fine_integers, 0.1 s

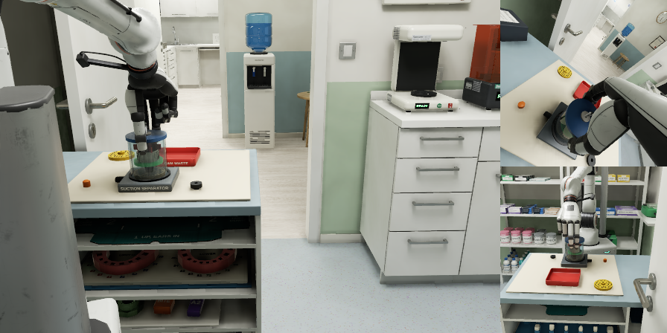R 534 -213 123, 0 1 -100, 96 -27 0, 88, tips 22 11 177, 34 120 178, 9 119 178, -14 57 94, -30 55 84. Base. Camera -517 -143 397, 90 -29 -32, -31 -95 -1
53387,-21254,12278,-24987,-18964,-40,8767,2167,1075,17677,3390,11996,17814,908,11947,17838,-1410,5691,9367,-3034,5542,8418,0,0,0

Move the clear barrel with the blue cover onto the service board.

53362,-21244,12267,-24982,-18959,-42,7191,2156,1880,17677,3337,11665,17815,908,11518,17738,-1410,5691,9117,-2984,5542,8168,-1,-9,-2
